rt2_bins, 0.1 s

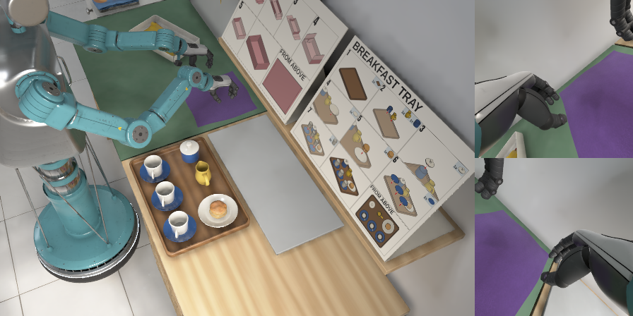R 664 -111 97, 16 2 -99, 98 9 16, 33, tips 15 23 124, 21 72 125, 4 71 126. L 653 83 97, 16 2 -99, -98 -9 -17, 33, tips 15 -23 124, 21 -71 126, 4 -71 126. Base. Camera 161 -1383 1392, 25 58 -77, 91 -41 -1

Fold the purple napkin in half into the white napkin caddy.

0 128 128 121 127 133 124 158 128 128 128 128 128 128 128 128 128 130 129 121 127 132 124 158 128 128 128 128 128 128 128 128 128 128 128 128
